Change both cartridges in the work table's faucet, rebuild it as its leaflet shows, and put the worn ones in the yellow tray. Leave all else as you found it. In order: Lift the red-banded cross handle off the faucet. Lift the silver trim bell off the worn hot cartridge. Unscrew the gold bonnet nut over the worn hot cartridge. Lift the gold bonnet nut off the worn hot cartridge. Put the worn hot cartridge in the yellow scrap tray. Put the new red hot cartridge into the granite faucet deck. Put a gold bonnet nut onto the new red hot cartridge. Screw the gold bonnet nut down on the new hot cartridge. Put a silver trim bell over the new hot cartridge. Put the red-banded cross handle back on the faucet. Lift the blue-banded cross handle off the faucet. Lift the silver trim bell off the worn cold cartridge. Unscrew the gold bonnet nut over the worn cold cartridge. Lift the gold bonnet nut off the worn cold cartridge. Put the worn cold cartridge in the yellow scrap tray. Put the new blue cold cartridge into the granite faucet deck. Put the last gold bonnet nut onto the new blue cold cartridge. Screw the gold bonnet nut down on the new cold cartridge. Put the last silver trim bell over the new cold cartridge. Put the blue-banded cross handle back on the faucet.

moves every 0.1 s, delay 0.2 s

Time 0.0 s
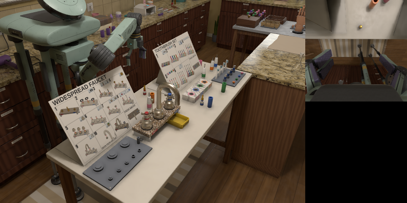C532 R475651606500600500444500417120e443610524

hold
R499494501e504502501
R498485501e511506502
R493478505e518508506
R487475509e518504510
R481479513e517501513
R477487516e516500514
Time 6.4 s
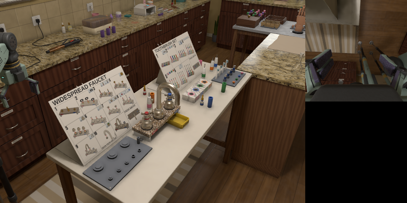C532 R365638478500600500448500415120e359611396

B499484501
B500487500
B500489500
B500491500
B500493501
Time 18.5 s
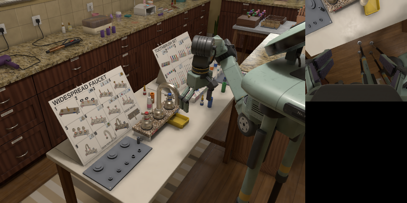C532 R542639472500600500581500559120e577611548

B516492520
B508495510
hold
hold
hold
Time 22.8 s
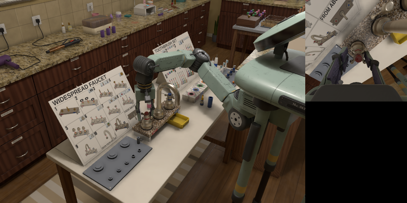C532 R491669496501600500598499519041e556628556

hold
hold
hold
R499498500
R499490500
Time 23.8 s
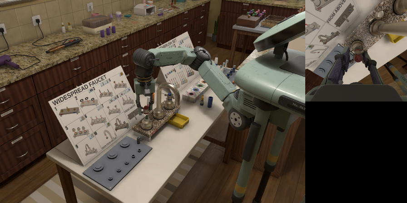C532 R491660498500600500598500519037e557625554

R488486551
R487493557
R489498561
R494500561
R505500558
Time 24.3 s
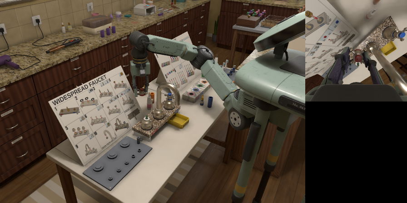C532 R485651526501600499598499519037e562625558

R517500554
R531500546
R543500540
R551501533e556495514
R553504526e560493509
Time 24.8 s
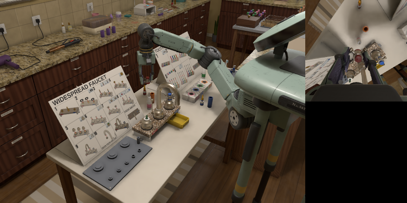C532 R497651554500600500598500518037e578628566

R550513520
R545525518e549514509
R536538515e547510504
R528547511e540514503
R519553506e527523506
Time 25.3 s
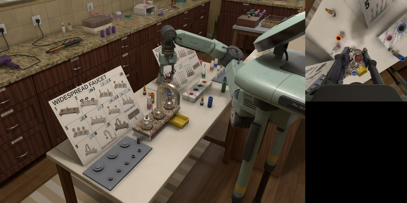C532 R522662565500600500598500518037e608630571

R511556504
R504547502
R502538501
R501525500
R500515500
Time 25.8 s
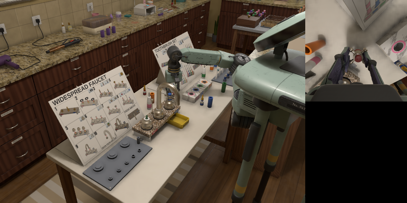C532 R528689567501600500598499519037e617643574

R500506499
hold
hold
hold
R499500501500501500531
hold
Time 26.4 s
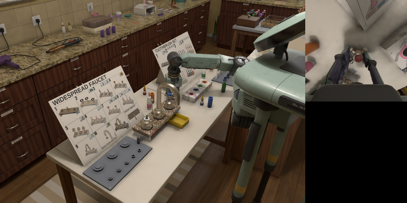C532 R528693567501600500598499519037e617645574

R500500500
hold
hold
hold
hold
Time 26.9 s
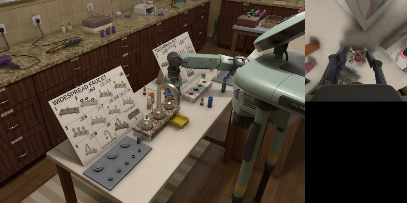C532 R528693567501600500598499518066e617645574

hold
R500494500
R500484500
R500473500
R500465499
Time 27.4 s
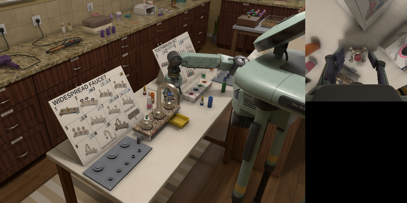C532 R528690567500600500598500518068e617643574

R498456499
R494446498
R488441496
R482442492
R474450489500500500500
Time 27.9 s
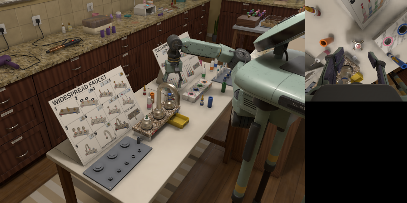C532 R525663566500600500598500518068e611630570

R465461485
R455473481
R447486478
R445494473
R448499466
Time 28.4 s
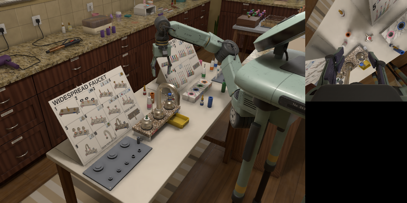C532 R508645559500600499598500518068e594620565

R459501458
R469501450e469492481
R483501444
R498501440e484501492
R508503439e488505497
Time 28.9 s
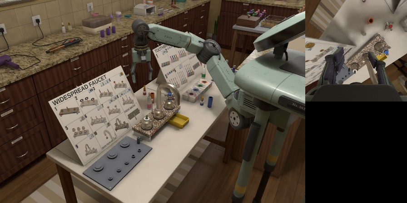C532 R485644537501600500598499518068e568616556

R513507438
R514514445
R513523453e487514501
R510533466e486522506
R505541479
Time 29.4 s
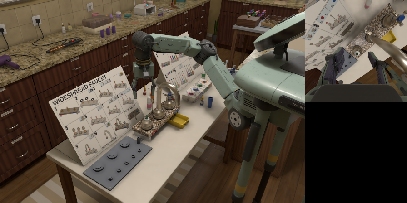C532 R490648505500600501598500518068e562615552

R503542489
R502539496
R500536500
R500533501
R500529500
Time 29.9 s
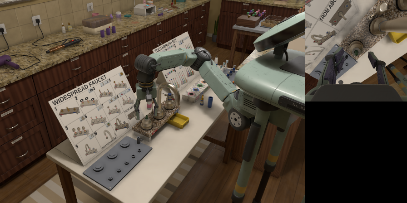C532 R493669496500600500598500518068e558626556

R500521500
R500511500
R500504500
hold
hold
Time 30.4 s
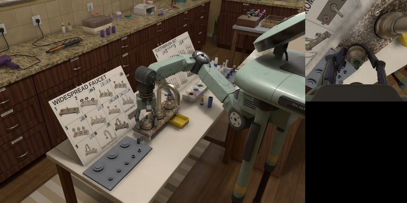C532 R493681496500600500598500518068e557631558

hold
R500500500500500500474
hold
hold
hold
hold
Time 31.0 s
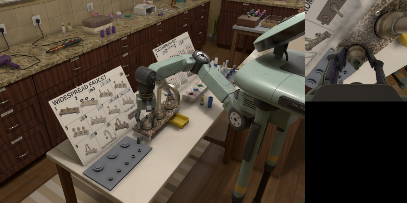C532 R493681496500600500598500518058e557632558

hold
hold
hold
R500495500
R500487500
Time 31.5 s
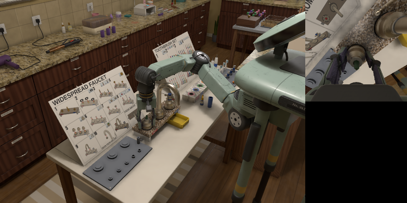C532 R493681496500600500598500518052e557632558

R500477500
R500470500
R501468499
R503473499
R509479497
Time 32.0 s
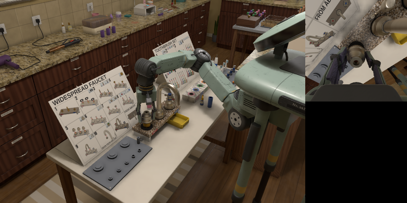C532 R493670496500600500598500518051e558628557

R518483495
R528488491
R537494488
R541500487
R542504487
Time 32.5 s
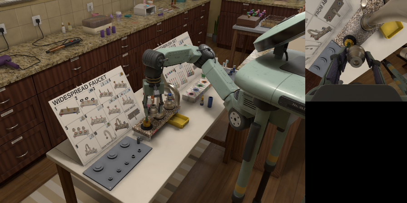C532 R502661493499600500598500518051e562622556

R541509487
R540515487
R535522488e504513509
R530530490e496523511
R522536493e495522509
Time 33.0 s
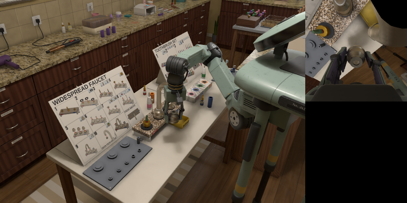C532 R525666486499600501598501518051e572622560

R516540495
R509539496
R504536498
R501528500
R501519500
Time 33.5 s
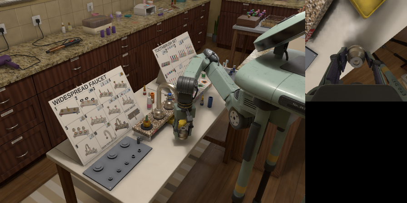C532 R534688483500600500598500518051e570633565

R501510500
R500503500
hold
hold
R500500500500500500516
hold
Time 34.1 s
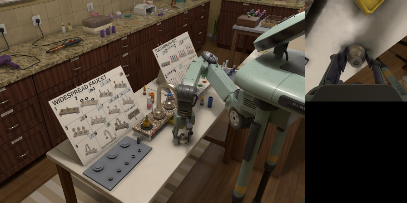C532 R534694483500600500598500518051e569635566

hold
hold
hold
hold
R500495500
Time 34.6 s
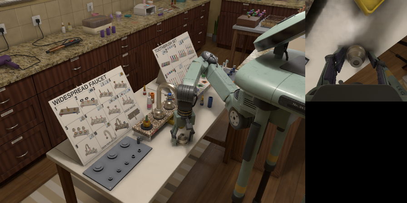C532 R534694483500600500598500518068e569635566

R500486500
R500476500
R500470500500502500500
R499467500500510500500
R498465500500524500500e506481493
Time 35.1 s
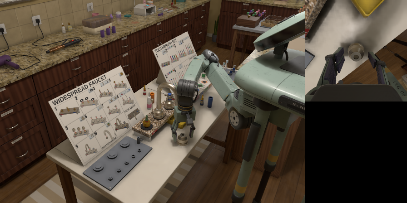C532 R534684483500600500599500517068e571632565

R497466500500535500500e505482492
R495466500500540499500e501485492
R493467499500543499500e494490492
R489470498500544500500e495487491
R484476498500544500500e494487490
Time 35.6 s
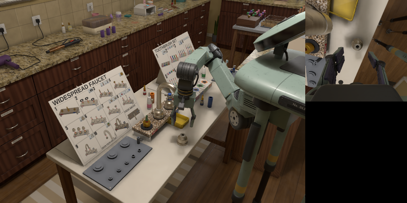C532 R532665482500600500589500455068e572623561

R480482498500544500500e487493489
R476489498500542500500e482499490
R474495498500542500500e481501491
R473499499500543500500e485499491
R473500502501544500500e486501493
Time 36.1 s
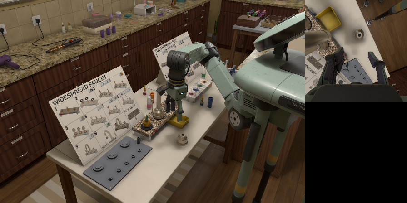C532 R522656481500600500535500406068e567619557

R473500505501543501500e489502494
R473500508500542501500e492503497
R474500512500543501500e496500498
R475500516500543500500e496502499
R475502520500543500500e500499499
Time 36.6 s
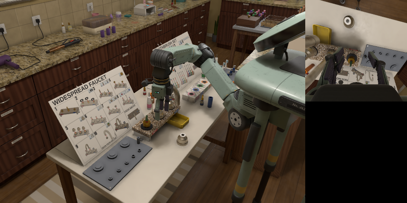C532 R506656485500600500448500415068e559620553

R475504522500542501500e498505502
R478508520501538501500e497507503
R483515515500531501500e500504502
R489522509500522501500
R496528504500511500500
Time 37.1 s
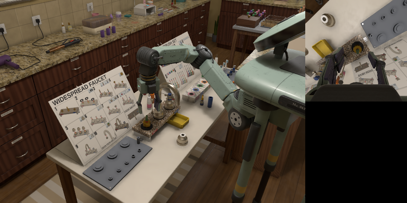C532 R494660495500600500404500472068e558622554

R499531501501504500500
R500531500
R501526500
R500519500
R500510500
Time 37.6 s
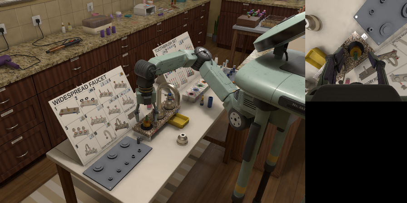C532 R493676496500600501402500482068e559627557

R500504500
hold
hold
R500500500499500500460
R500500500499500500460
R500499500500500500460
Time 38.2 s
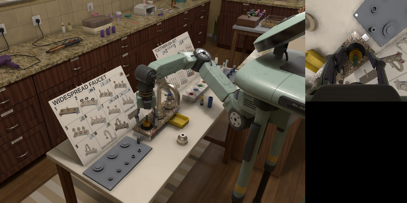C532 R492679496500600501402500482068e558628557

R500499500500500500462
hold
hold
hold
hold
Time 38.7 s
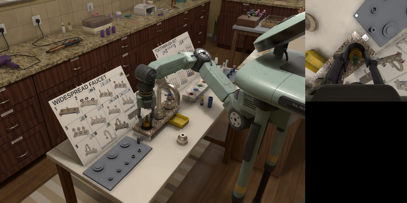C532 R493679496501600500402500482035e559628557

hold
hold
R499500499500498501500
R499500500500492501500
R499500500500484501500
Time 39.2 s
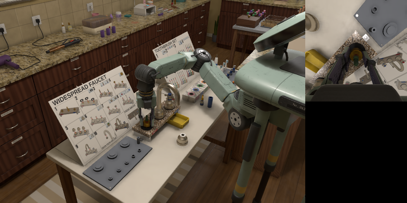C532 R493679496501600500402501482034e559628557

R499500500500474501500e495512503
R499500500500466501500
R499500500500458501500
R499500500500451501500
R499500500500449501500
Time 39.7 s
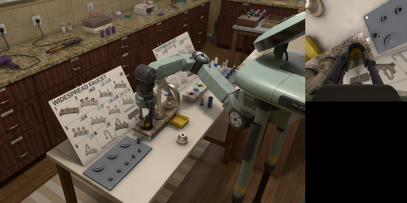C532 R493679496501600500419501441034e556634558

R499500500500449501500e499505501
R499500500499449501500
R499500500499449500500e502498501
R499500500499449500500
R499500500499448500500e502499501
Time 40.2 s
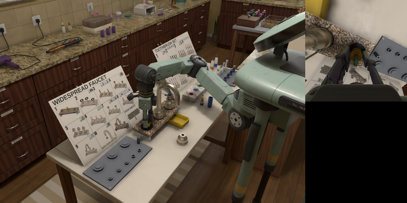C532 R493678496500600501492501400034e554638559

R499500501499449500500e503498501
R499500501499449500500
R499500501499449500500e501501501
R499500501499450500500
R499500501499448499500e501500501
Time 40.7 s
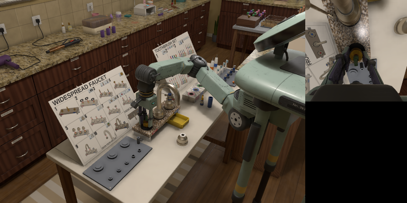C532 R493678496500600501583501445034e555637559

R499500501499449499500e501497500
R498500501500450499500e499501500
R498500501500450499500e500498499
R498500501500449499500
R498500501500449499500e500498499
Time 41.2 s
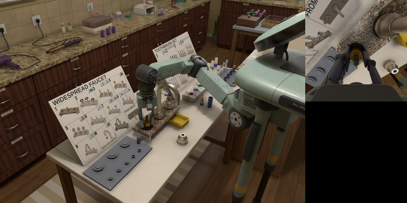C532 R493678496499600500596501528034e555638559

R498500501500448499500e499498499
R498500501501450500500e500497499
R498500501501450500500e499499499
R498500500501448500500
R498500500501449500500
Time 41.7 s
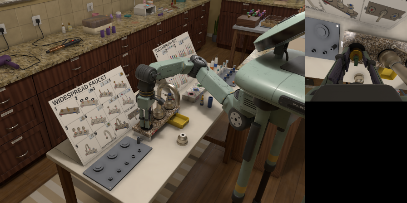C532 R493678496500600499522500598034e555638559

R498500500501452500500e496505499
R498500500500471500500
R498500500500490501500
hold
hold
